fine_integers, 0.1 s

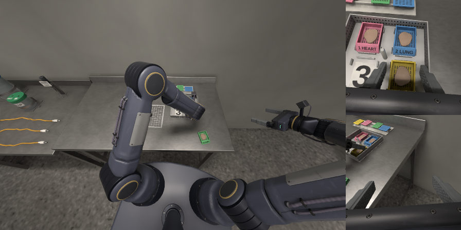R 471 -380 159, 61 55 -57, 67 -74 0, 110. L 541 -19 42, 66 8 -75, 12 -99 0, 63. Base. Camera 44 11 656, 56 11 -82, 19 -98 0
47115,-37959,15921,-23613,-9068,-12285,11000,54131,-1870,4171,-28897,-1747,-11044,6297,0,0,0

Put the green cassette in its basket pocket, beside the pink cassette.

47069,-37946,15947,-23616,-9074,-12288,11000,53219,-2343,8872,-28786,-1919,-11113,6297,0,0,0
